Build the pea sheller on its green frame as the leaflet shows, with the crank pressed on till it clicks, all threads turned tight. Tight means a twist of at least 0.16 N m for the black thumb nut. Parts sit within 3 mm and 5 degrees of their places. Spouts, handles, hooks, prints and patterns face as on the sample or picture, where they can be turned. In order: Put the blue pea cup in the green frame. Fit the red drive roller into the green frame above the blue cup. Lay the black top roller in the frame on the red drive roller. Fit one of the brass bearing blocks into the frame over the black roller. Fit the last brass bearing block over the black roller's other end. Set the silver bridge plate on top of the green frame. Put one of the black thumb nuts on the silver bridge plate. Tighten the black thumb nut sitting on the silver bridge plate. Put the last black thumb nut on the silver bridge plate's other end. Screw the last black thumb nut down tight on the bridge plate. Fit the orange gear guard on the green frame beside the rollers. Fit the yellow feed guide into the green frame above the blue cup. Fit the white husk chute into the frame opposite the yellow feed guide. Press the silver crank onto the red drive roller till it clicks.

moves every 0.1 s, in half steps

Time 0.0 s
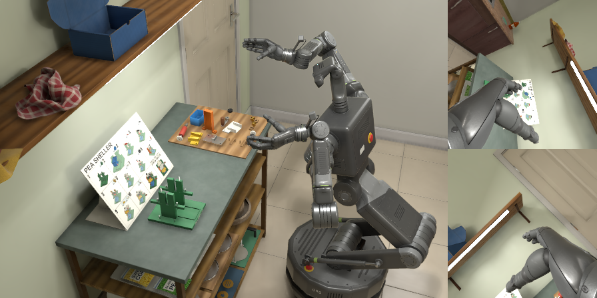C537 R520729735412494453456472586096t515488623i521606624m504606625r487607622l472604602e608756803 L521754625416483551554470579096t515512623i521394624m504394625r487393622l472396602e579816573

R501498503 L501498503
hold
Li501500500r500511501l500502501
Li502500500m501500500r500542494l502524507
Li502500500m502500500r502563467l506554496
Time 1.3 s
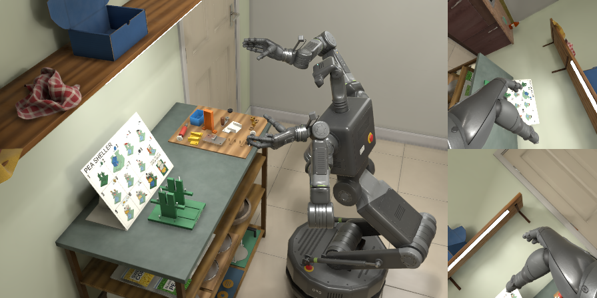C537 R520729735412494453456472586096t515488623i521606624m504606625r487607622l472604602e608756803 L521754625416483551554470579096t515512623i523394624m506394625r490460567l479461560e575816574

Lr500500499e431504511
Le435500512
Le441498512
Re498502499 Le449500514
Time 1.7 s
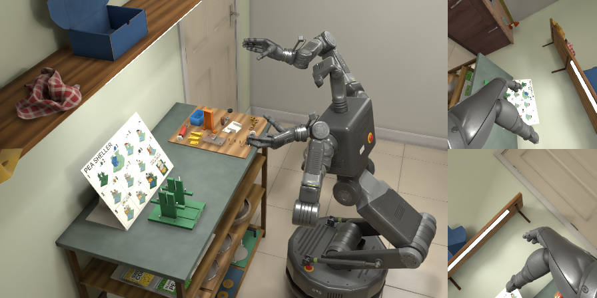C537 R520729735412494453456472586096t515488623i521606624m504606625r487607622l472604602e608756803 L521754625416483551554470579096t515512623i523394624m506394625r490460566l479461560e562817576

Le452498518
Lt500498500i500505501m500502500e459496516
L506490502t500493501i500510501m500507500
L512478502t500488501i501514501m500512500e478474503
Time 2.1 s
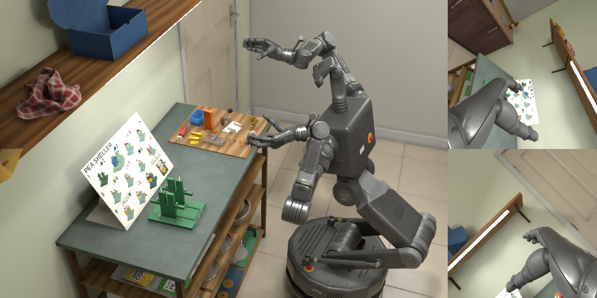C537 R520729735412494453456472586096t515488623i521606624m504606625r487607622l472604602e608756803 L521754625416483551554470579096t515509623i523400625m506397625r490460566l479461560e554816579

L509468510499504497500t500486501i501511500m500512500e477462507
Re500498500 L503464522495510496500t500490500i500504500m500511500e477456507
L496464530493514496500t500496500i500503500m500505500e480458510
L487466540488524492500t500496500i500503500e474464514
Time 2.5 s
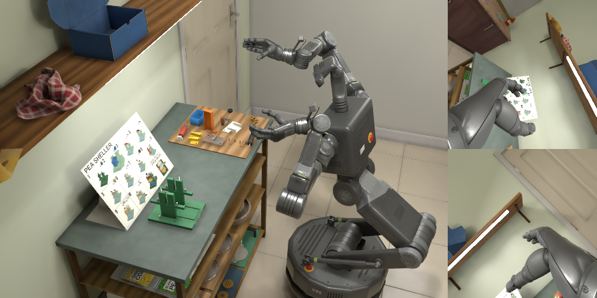C537 R520729736412494453456472586096t515488623i521606624m504606625r487607622l472604602e608756803 L522748628418486556557470577071t515496624i524410626m506410625r490460566l479461560e549807580

L479464550483538488500t500499500i500502500m501501500e456468525
L469466561478548484500e431468542
L459466573475552485500m500501500e417466552
L450470586475552487500
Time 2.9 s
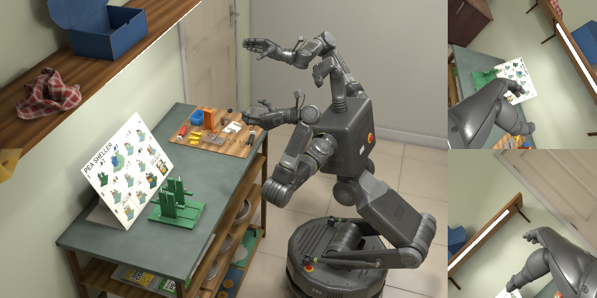C537 R520729735412494453456472586096t515488623i521606624m504606625r487607622l472604602e608756803 L515742642441505581577474558068t515495624i524412626m506411625r490460566l479461560e537800588

L444472597476552490500
L442476603477548492500
L441482605479544493500
L439488606480540496500
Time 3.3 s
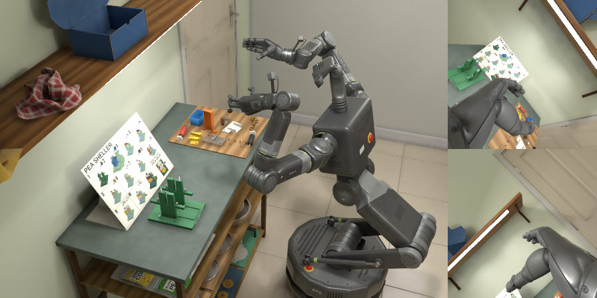C537 R520729736412494453456472586096t515488623i521606624m504606625r487607622l472604602e608756803 L504739663471521593591476534068t515495624i524412626m506411625r490460566l479461560e523795601

L438492608482538496500
L438496608482536498500
L441500607483534501500
L441506605483532501500
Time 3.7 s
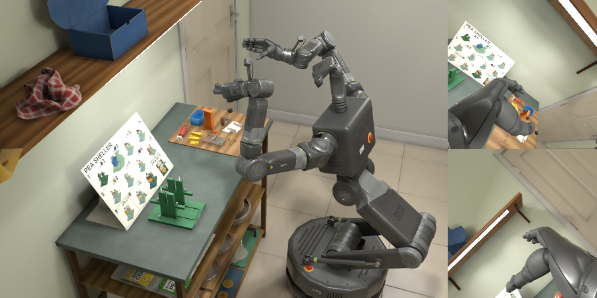C537 R520729736412494453456473586096t515488623i521606624m504606625r487607622l472604602e608756803 L493739684495533594597478513068t515495624i524412626m506411625r490460566l479461560e514792615

L441510605485530501500
L441516607484528503500
L441520605484526505500
L444526604484524505500
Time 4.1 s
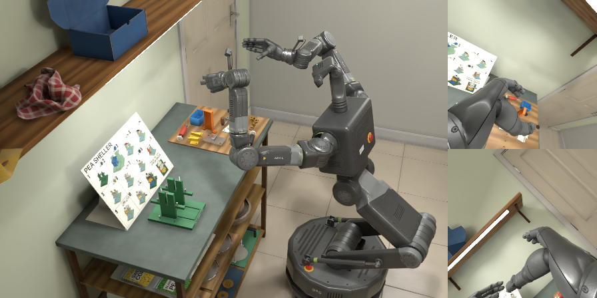C537 R520729736412494453456472586096t515488623i521606624m504606625r487607622l472604602e608756803 L481744705512544589598480496068t515495624i524412626m506411625r490460566l479461560e508790630

L445530602485524508500
L447536600485522508500
L445542600484522509500
L448548598482522511500
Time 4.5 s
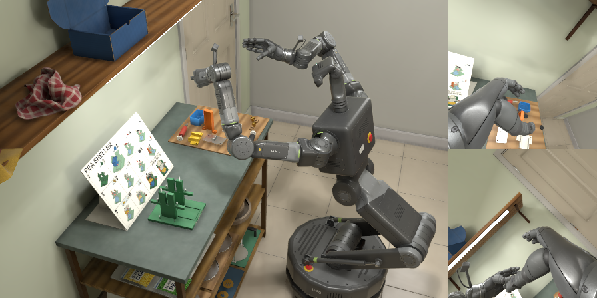C537 R520729736412494453456472586096t515488623i521606624m504606625r487607622l472604602e608756803 L470752724524555580597484482068t515495624i524412626m506411625r490460566l479461560e505789644

L451556595481522513500
L455560590482520515500
L456568587482520515500
L460576581482520517500
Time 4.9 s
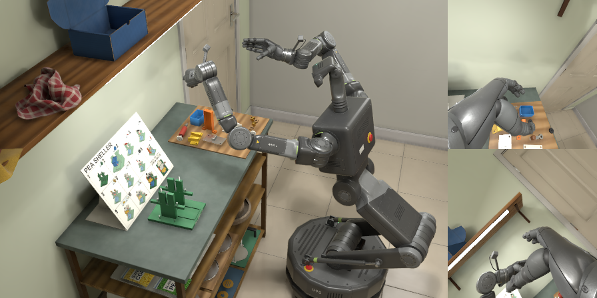C537 R520729736412494453456472586096t515488623i521606624m504606625r487607622l472604602e608756803 L461766742529567568595490469068t515495624i524412626m506411625r490460566l479461560e504789658

L464582576481518519500
L468588569483518520500
L473592563483516520500
L475600555486514516500
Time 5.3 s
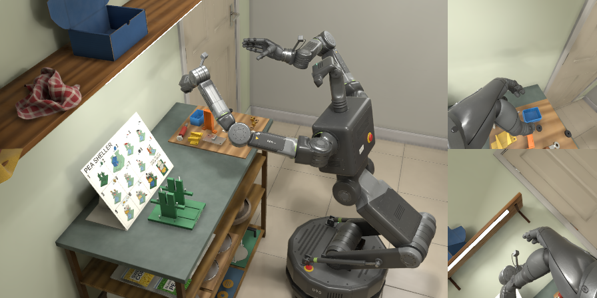C537 R520729736412494453456472586096t515488623i521606624m504606625r487607622l472604602e608756803 L454784755528578556591497459068t515495624i524412626m506411625r490460566l479461560e505792668

L480606548489510513500
L485610539495506509500
L489610532
L492602523
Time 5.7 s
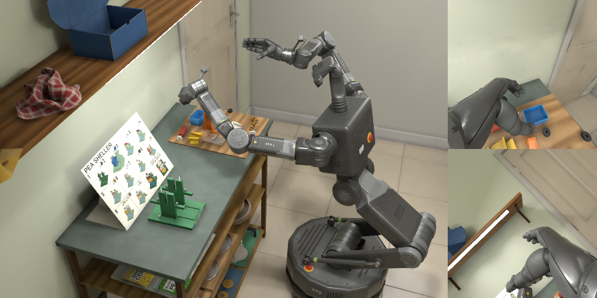C537 R520729736412494453456473586096t515488623i521606624m504606625r487607622l472604602e608756803 L451806762526582552589500455068t515495624i524412626m506411625r490460566l479461560e504802671

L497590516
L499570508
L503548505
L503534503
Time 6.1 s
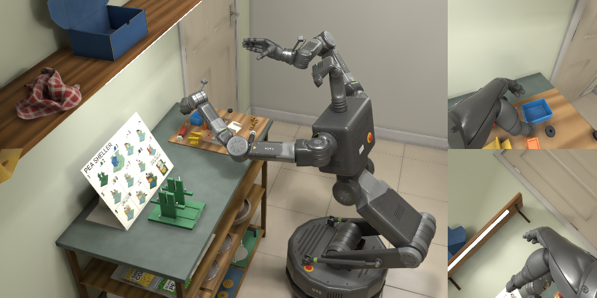C537 R520729736412494453456472586096t515488623i521606624m504606625r487607622l472604602e608756803 L450819764526581552589500455068t515495624i524412626m506411625r490460566l479461560e504811670

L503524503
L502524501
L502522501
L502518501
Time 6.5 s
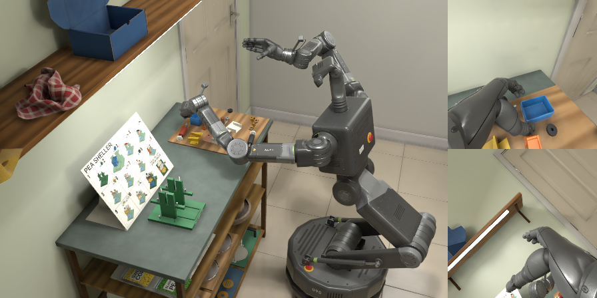C537 R520729736412494453456472586096t515488623i521606624m504606625r487607622l472604602e608756803 L450825764526581552589500455068t515495624i524412626m506411625r490460566l479461560e504814669

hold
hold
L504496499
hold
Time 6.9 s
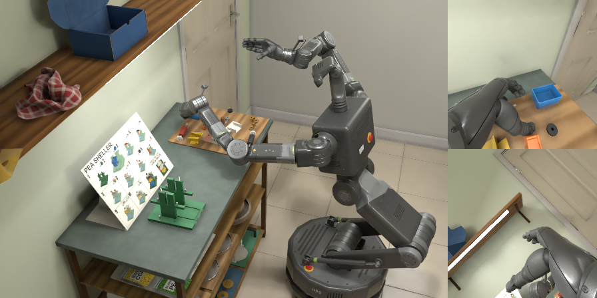C537 R520729736412494453456472586096t515488623i521606624m504606625r487607622l472604602e608756803 L450825764526581552589500455068t515495624i524412626m506411625r490460566l479461560e504815669

L502498501
L501498511504500499500
L498498525509502497500
L494498542515502492500
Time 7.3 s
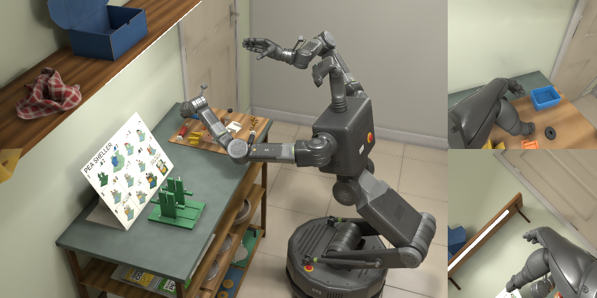C537 R520729736412494453456472586096t515488623i521606624m504606625r487607622l472604602e608756803 L450825766527580554589501455068t515495624i524412626m506411625r490460566l479461560e504815671

L490498554520502490500
L492498548518500491500
L495498534515500494500
L501496517
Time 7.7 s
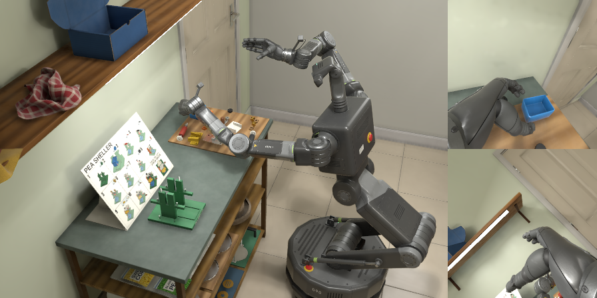C537 R520729736412494453456473586096t515488623i521606624m504606625r487607622l472604602e608756803 L448825776532571562589500454068t515495624i524412626m506411625r490460566l479461560e506815679

hold
hold
L503498499
hold
L502498501503500499500
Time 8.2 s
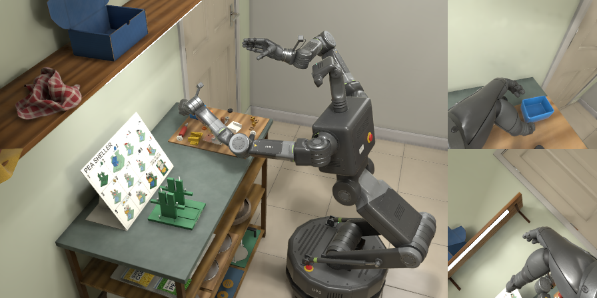C537 R520729736412494453456472586096t515488623i521606624m504606625r487607622l472604602e608756803 L448825777532570563589501454068t515495624i524412626m506411625r490460566l479461560e507815680

L501496503508500496500
L499494504513500494500
L496492505518500491500
L496492505520500490500
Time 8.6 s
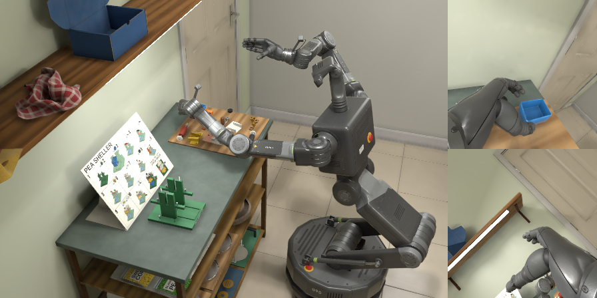C537 R520729736412494453456472586096t515488623i521606624m504606625r487607622l472604602e608756803 L447824778535563570589501454068t515495624i524412626m506411625r490460566l479461560e507816681

L497494503517500493500
L499496502510500495500
hold
hold
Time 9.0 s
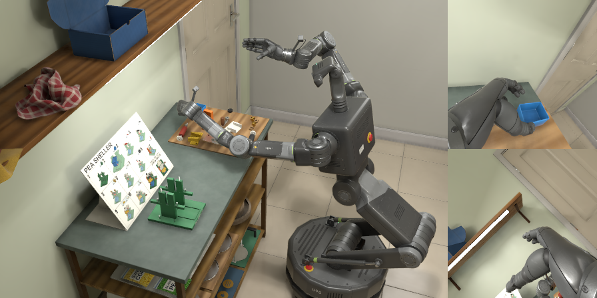C537 R520729736412494453456473586096t515488623i521606624m504606625r487607622l472604602e608756803 L447824779537557573589501454068t515495624i524412626m506411625r490460566l479461560e507817681

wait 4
L505494497
hold
hold
hold
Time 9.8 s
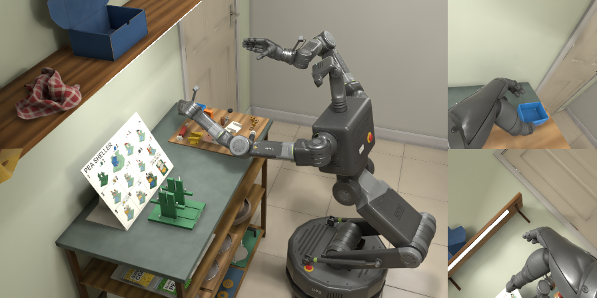C537 R520729736412494453456472586096t515488623i521606624m504606625r487607622l472604602e608756803 L447823779537557573589501454068t515495624i524412626m506411625r490460566l479461560e507817681

L506506502
L507516504
L508528509501498503500
L507534511
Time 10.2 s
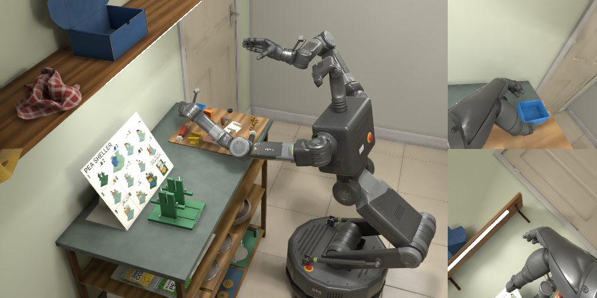C537 R520729736412494453456472586096t515488623i521606624m504606625r487607622l472604602e608756803 L447826780537557574589501454068t515495624i524412626m506411625r490460566l479461560e507819681

L508534509
L508528509
L508524507
L506520506t500498500i500502500m500503500
